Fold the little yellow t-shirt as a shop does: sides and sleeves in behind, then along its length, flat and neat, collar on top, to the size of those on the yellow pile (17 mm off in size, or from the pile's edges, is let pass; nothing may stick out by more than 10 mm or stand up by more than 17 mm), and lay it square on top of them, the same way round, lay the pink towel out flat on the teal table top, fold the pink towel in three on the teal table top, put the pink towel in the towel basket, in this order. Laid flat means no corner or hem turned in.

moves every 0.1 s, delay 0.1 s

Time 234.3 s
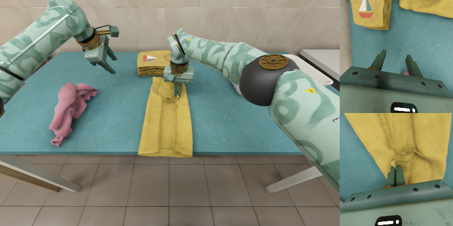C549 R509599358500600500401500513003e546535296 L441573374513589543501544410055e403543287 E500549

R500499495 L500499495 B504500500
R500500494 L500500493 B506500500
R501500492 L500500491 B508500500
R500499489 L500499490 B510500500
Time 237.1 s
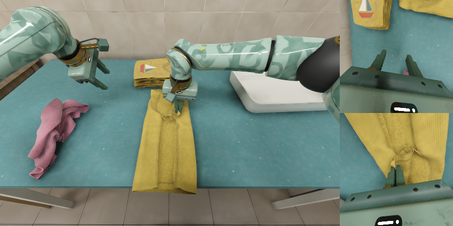C549 R509597332500600499401500515003e570527297 L441572348514589543501544410055e385545274 E500549

R493488503500508499500
R491489504500511499500
R490491504500512499500
R489492504500513499500
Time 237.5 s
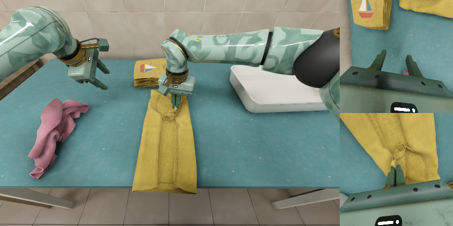C549 R506592333502600499403502526003e566524297 L441572348514589543501544410055e385545274 E500549

R489494505500514498500
R488495506500515498500
R487497505500515498500
R487499505501515498500
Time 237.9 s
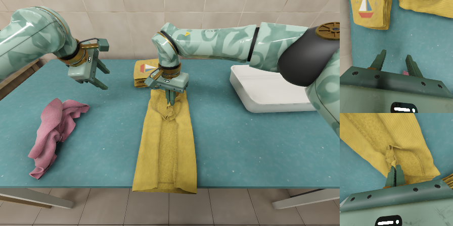C549 R501589336504600498411504545003e558524297 L441572348514589543501544410055e385545274 E500549

R488501505501514498500
R489502505500514498500
R490503505500513499500
R491505504500511499500
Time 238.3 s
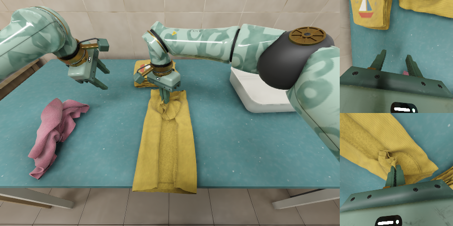C549 R496590338506600497423507563003e549525296 L441572348514589543501544410055e385545274 E500549

R493508503500509499500
R494510502500507499500
R496510502501505499500
R498508501501503500500
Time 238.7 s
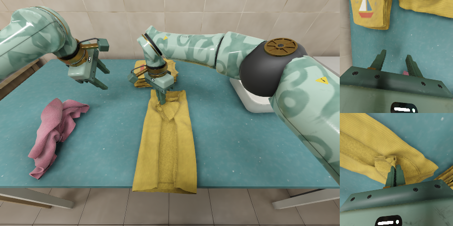C549 R492593340507600496433508574003e542529295 L441572348514589543501544410055e385545274 E500549

R499505500
hold
hold
hold
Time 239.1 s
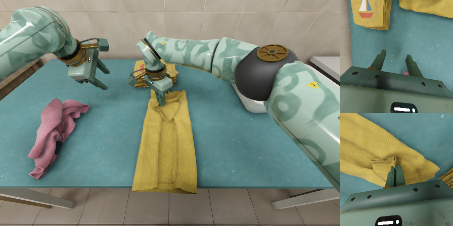C549 R492596340507600496435508575003e541531295 L441572348514589543501544410055e385545274 E500549

R500500500501501501500
R499501501503501503500
R499502501504500505500
R499502502505500507500
R498501503506500507500
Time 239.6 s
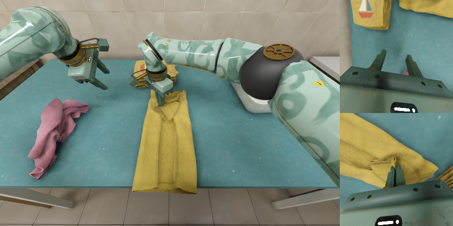C549 R491596341504600500435502576003e545531296 L441572348514589543501544410055e385545274 E500549

R497501503505500506510
R496500503505500506507
R497499504505500505517
R496497504505500505500
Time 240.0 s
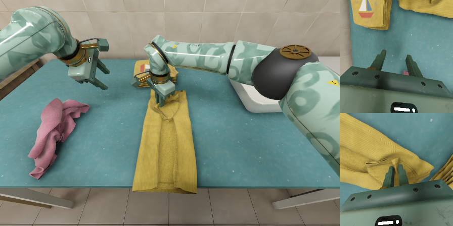C549 R490597342494600508435490576010e552532297 L441572348514589543501544410055e385545274 E500549

R495497505505500504513
R495498505504500503500
R496498506503500502500
R496499506
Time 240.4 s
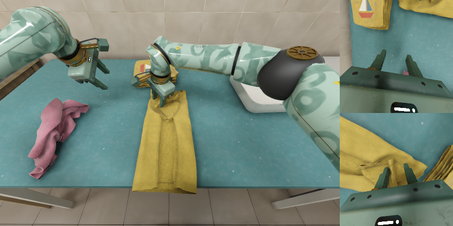C549 R488596345488598514436481575040e554533297 L441572348514589543501544410055e385545274 E500549

R494499505
R493499505
R494499506
R494500506
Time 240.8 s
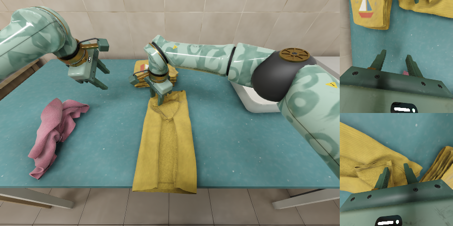C549 R486596347487598515436480574040e551533297 L441572348514589543501544410055e385545274 E500549

R494500506
R495500505
R496500504
R497499504
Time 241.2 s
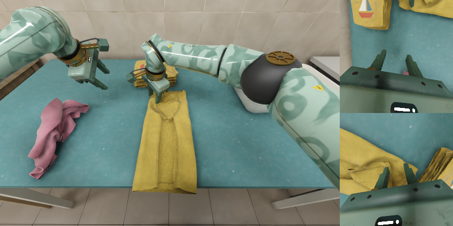C549 R483596350487598515436480574040e546534296 L441572348514589543501544410055e385545274 E500549

R498498503
R500495502500501501500
R502491501501503501503
R505485501501504502500
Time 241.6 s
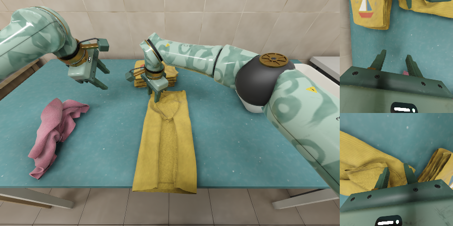C549 R482596352487598515437480575040e544534296 L441572348514589543501544410055e385545274 E500549

R506480500500505502500
R507478500500506502500
R506478500500506502500
R506482501500505502500
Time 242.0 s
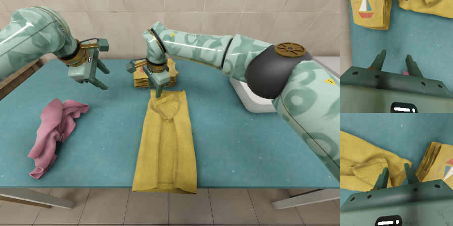C549 R484588352485597517443478579043e548530296 L441572348514589543501544410055e385545274 E500549

R504486500500504501503
R503492499
R501497499
hold
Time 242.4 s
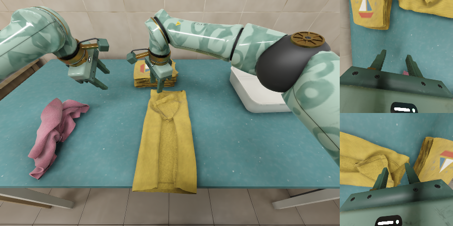C549 R486582352485597518448477582046e551527296 L441572348514589543501544410055e385545274 E500549

hold
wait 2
R505500500499502499493
R511500500497505498485
R516501499495508498500
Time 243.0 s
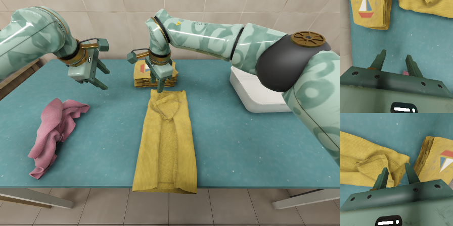C549 R487583352486597518449477583040e551527296 L441572348514589543501544410055e385545274 E500549

R518503499494509497491
R520504499493509496500
R519505499493509496494
R517505500495508497500
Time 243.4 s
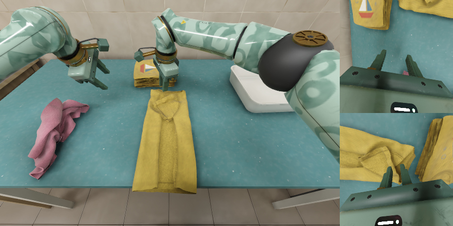C549 R495584352492599511459487590022e551526296 L441572348514589543501544410055e385545274 E500549

R514506499496506498500
R509507499497504498500
R504508500
R501510500
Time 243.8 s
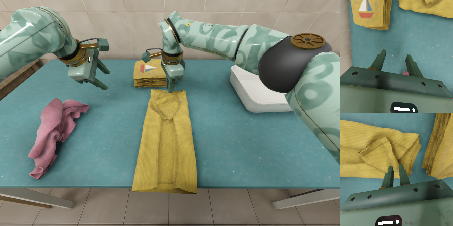C549 R501587352496600505467494594016e551528297 L441572348514589543501544410055e385545274 E500549

R500513499500500500500
R500515499
R500515500
R500515500
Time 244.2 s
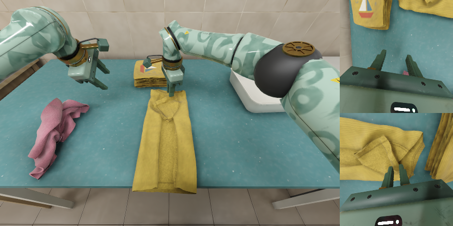C549 R501592353496600504468495595016e551531297 L441572348514589543501544410055e385545274 E500549

R500513499
R500507499500500500497
R500502499500500500509
hold
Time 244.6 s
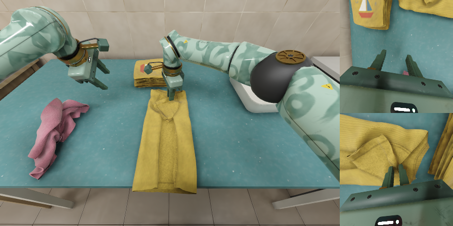C549 R501598353496600504468495595013e551534297 L441572348514589543501544410055e385545274 E500549

hold
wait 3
R500500500
R500501500
R500502499
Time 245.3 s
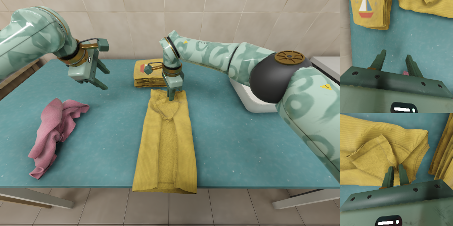C549 R501598353496600504468495595015e551534297 L441572348514589543501544410055e385545274 E500549

R500502499
hold
R500501500
hold
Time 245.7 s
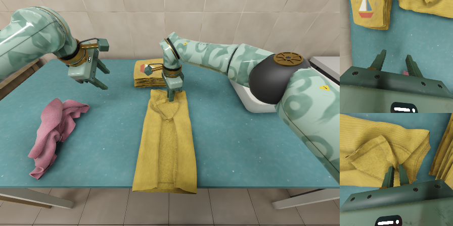C549 R501599353496600504468495595015e551535297 L441572348514589543501544410055e385545274 E500549

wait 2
R500500499
R500502500500500500506
hold
R500500502500500500516
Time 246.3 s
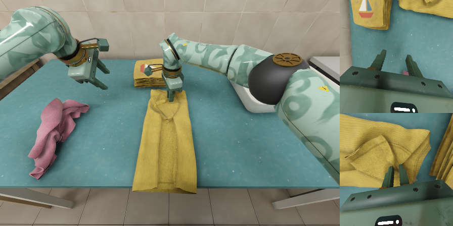C549 R501600353496600504468495595015e550535297 L441572348514589543501544410055e385545274 E500549

R499499504
R498499504500500500507
R498500503
R499499503
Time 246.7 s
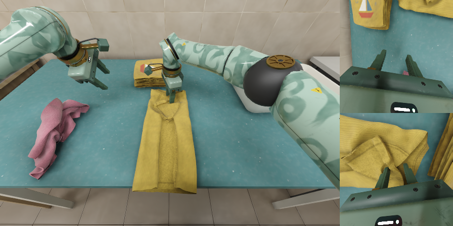C549 R500600354496600504468495595038e548536297 L441572348514589543501544410055e385545274 E500549

R500494502 L503500500499500500500
R500488500 L506501501498500500500
R501482499 L510502503497500500500
R502477499501500500503 L514502504496500500497
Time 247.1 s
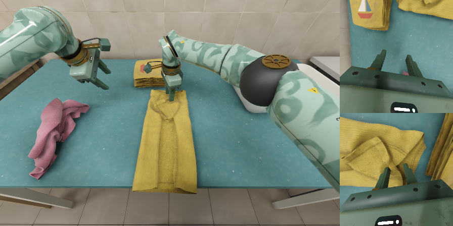C549 R500598355497600504468495595038e546535296 L442573348514590542501542409055e387544275 E500549

R502479498 L518504505494500500500
R502482499 L522505507493500500500
R505488500499502501500 L525505508492500500500
R508493501499504502500 L527506508492500500495
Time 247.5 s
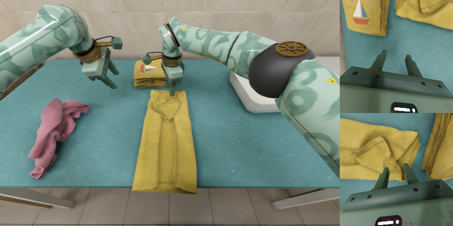C549 R501589355497600505468494595041e548530296 L450575351514593534501534406052e394543282 E500549

R512495502498507503500 L528506509491500500500
R515496503498509503503 L529507509491500500500
R517496504498511504500 L529506509491500500500
R518497504497512504500 L528506509492500500496
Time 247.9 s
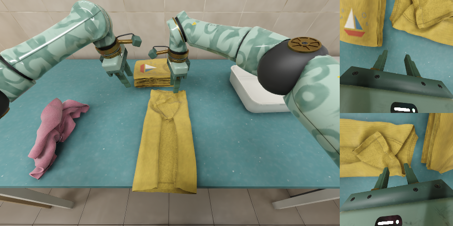C549 R505587356493600503477496597041e553529297 L462578355514597521501521402047e408542290 E500549

R518497504497512504500 L528506509492500500500
R516498503498510504500 L525505508492500500500
R512498502498507503500 L523504507493500500500
R508498501499505502500 L520504506495500500500
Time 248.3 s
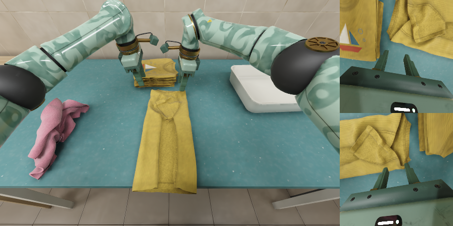C549 R513586358487599501494499600044e560529297 L473581359514599508501508400043e426539295 E500549

R503499500 L515503505496500499500
R501499500500501500500 L511502503497500500497
L506501501
L502500500
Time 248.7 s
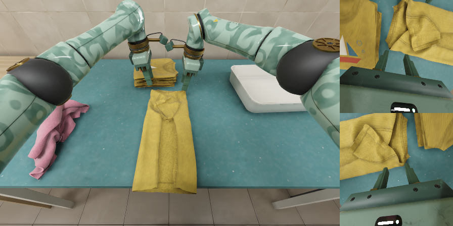C549 R515586359486599500499500600044e562529297 L480582361514599500501500400040e440537297 E500549

hold
hold
hold
hold
R500501501500500500507 L500503501500500500505
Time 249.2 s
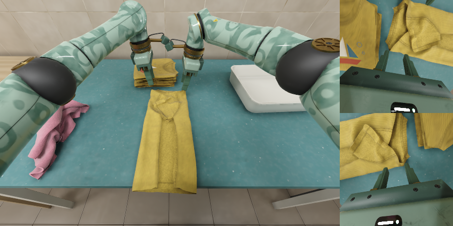C549 R515586359486599500499500600044e561529297 L481582361514599500501500400040e441537297 E500549

R500504502500500500516 L500507502500500500512
R500507503 L501511503
R500508504500500499505 L501514504500500499503
R500509503 L501515503
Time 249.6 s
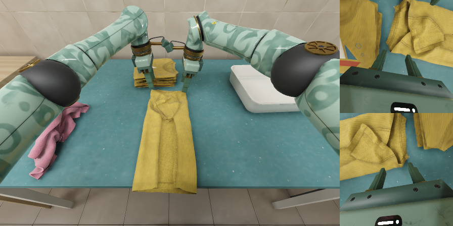C549 R515588360486599500499500600065e560531297 L481586363514599500501500400055e443538297 E500549

R500510502 L500515502
R500512502 L501515501
R500514501 L501515501
R499514500 L500514500
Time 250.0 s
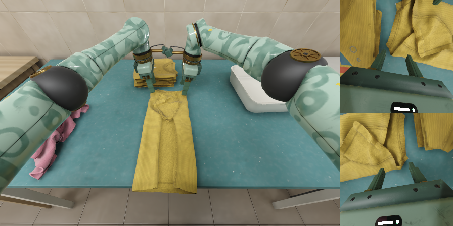C549 R515593361487599500499500600065e556534298 L481593364515599500501500400055e445541297 E500549

R499513500500500500495 L500513500500500500497
R500510500 L500509500
R500506501500500500485 L501506501500500500493
R500504503 L501504502
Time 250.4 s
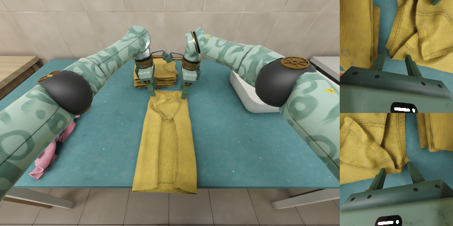C549 R515599361487599499499500600050e555537297 L481598364515599500501499400046e447543296 E500549

R500503504500500500494 L500503502501500500497
R499502504 L500502502
R499501503 L499502502
R500500501501500500500
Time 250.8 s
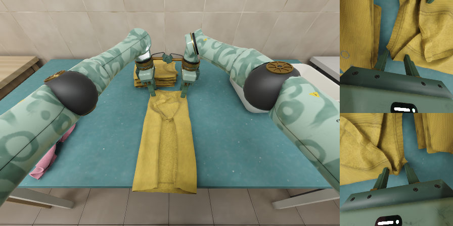C549 R515600363486599499499501600044e550539297 L481600365515599500501500400044e450543296 E500549

hold
hold
hold
L500499499
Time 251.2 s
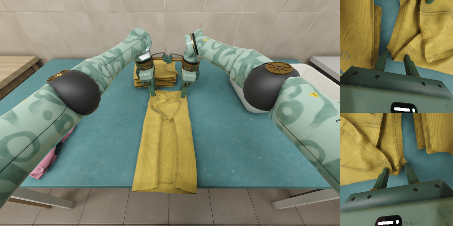C549 R515600364486599500499500600044e549539297 L481600365515599500501500400044e452543296 E500549

hold
R500500499
R500501499 L500501499
R500502499
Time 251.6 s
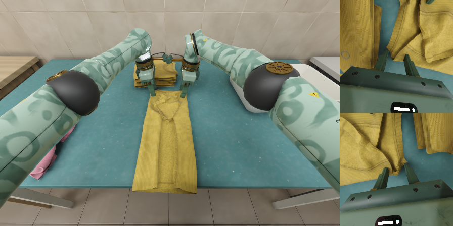C549 R515600364486599500499500600044e549539297 L481600365515599500501500400044e451543296 E500549

R499502500 L501501500
R499501500 L501502500
R500501499
R500501499 L500502499
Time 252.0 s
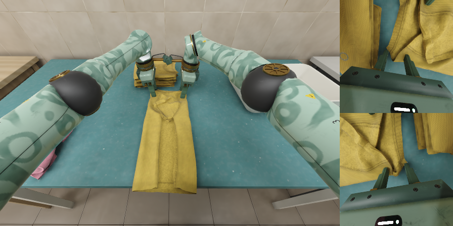C549 R514601364486599500499500600044e548540297 L482601365515599500501500400044e453543296 E500549

R499502499 L500502499
L500502499
R500501500 L500502500
R500502500
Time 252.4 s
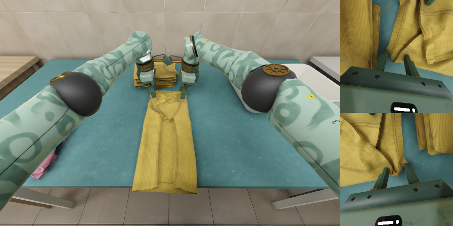C549 R514602364487599500499500600044e549540297 L482602365515599500501500400044e452544296 E500549

hold
hold
R500501500500500500490 L500501500500500500490
R500501498500500500490 L500501498
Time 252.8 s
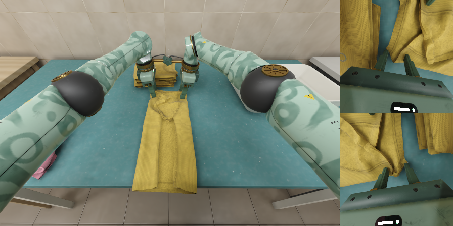C549 R514602364486599500499500600040e548540297 L482602365515599500501500400044e454543296 E500549

R500501497500500500491 L500501497500500500490
R500501496 L500501496
R500501495500500500490 L500501495500500500490
R500501495 L500501494
